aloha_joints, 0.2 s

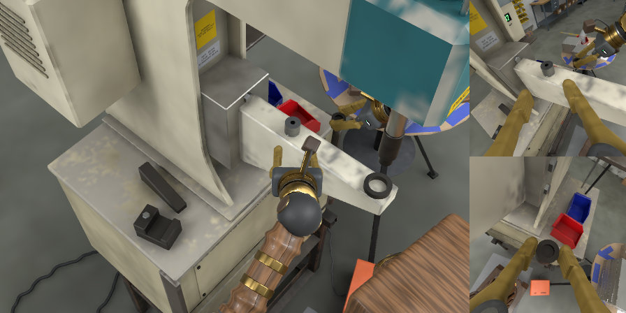R joints 144 45 76 116 -80 -67 52, 450 -126 295, 66 26 -71, 38 -93 1, 32. L joints 157 52 85 113 115 60 35, 361 106 442, 68 -57 -46, -64 -77 0, 46. Torso joints 409. Camera -105 572 1355, 48 -33 -81, -61 -79 -3
[2.735, 0.901, 1.477, 1.980, 2.008, 1.039, 0.619, 0.46, 2.521, 0.783, 1.318, 2.028, -1.403, -1.163, 0.908, 0.32, 0.409]

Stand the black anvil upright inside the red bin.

[2.735, 0.899, 1.478, 1.976, 2.010, 1.040, 0.617, 0.46, 2.444, 0.732, 1.204, 1.995, -1.583, -1.119, 1.071, 0.23, 0.408]
